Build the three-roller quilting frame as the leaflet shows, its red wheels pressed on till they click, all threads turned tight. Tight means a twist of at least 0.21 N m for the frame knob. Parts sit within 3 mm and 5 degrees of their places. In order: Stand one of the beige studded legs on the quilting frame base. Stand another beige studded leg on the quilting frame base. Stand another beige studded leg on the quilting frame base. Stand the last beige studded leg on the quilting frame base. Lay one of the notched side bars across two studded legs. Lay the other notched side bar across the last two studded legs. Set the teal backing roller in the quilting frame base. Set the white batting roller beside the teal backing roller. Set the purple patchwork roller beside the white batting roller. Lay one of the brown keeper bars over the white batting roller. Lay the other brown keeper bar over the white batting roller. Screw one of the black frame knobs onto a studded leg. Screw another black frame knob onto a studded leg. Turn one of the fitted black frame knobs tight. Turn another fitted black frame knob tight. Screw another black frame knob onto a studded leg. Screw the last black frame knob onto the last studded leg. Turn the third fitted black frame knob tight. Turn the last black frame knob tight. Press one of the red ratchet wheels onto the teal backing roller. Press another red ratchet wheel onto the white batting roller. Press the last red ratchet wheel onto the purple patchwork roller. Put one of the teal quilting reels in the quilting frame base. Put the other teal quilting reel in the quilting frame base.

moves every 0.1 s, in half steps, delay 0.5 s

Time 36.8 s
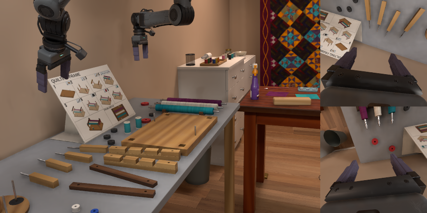C515 R468551696500600500457500410094e525495621 L407546503473589537456523413094e481452431

hold
hold
hold
hold
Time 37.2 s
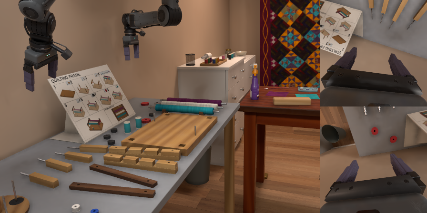C515 R456551704500600500457500410094e511495630 L395546511473589537456523413094e468452440

hold
hold
R500502500 L500502500
R500514500e500514500 L500514500e500514500
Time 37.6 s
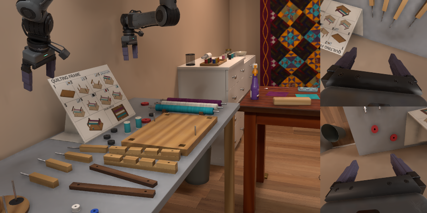C515 R455552705500600500457500410094e508495632 L394546511473589537456523413094e465452442

R500530500e500530500 L500530500e500530500
R500540500e500540500 L500538500e500540500
R500538500e500540500 L500538500e500540500
R500528500e500532500 L500528500e500530500
R500512500e500516500 L500512500
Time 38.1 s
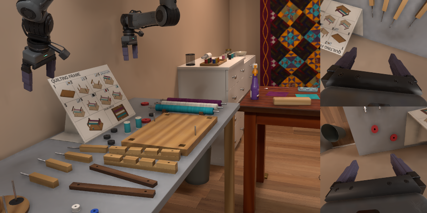C515 R455552705500600500457500410094e509495632 L394546512473589537456523413094e465452442

hold
hold
hold
hold
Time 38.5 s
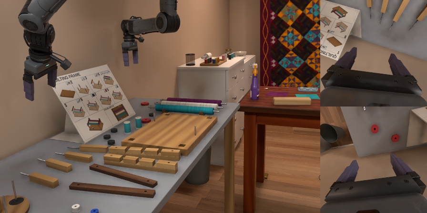C515 R455560705500600500457500410094e508503632 L394555512473589537456523413094e465460442

L509526500491502491460
L518554500485502481460
L521568502481504475460
L526574502476504472460
L524576501474504471472
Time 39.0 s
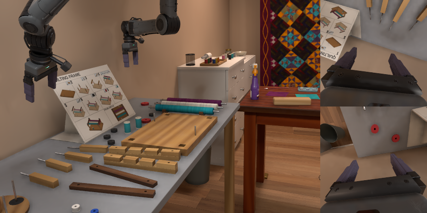C515 R455561705500600500457500410094e508505632 L394555512473589537456523413094e465462442

L527576500477504471500
L529574501477504471500
L529574501475504470500
L526574502474504471500
